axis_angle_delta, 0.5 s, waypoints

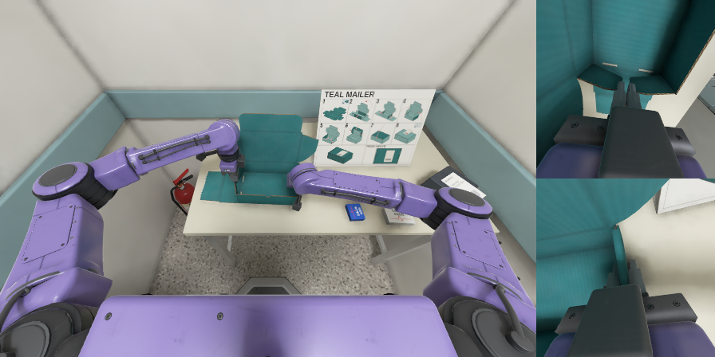R 517 -118 27, 54 -7 -84, -5 -100 5, 15. L 508 125 67, 2 1 -100, -100 6 -2, 6. Base. Head 0 55. Camera 115 1 611, 58 0 -82, 0 -100 0

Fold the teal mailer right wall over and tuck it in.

right position: 0.4 -0.5 -1.9; rotation: -0.85 0.31 -0.42 1.0; gripper: 1.0
left position: -0.1 -0.3 -1.6; rotation: -0.21 0.98 0.03 1.5; gripper: 1.2
base: 0.0 0.0 0.0
